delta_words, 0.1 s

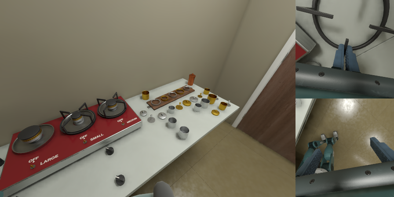R 433 182 197, 0 100 0, 99 0 -11, 110. L -517 495 39, 0 100 0, -24 0 -97, 5. Base. Camera 566, 0 60 80, 100 0 0

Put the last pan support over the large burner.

R right 0 L up 8 close 5 B500500500
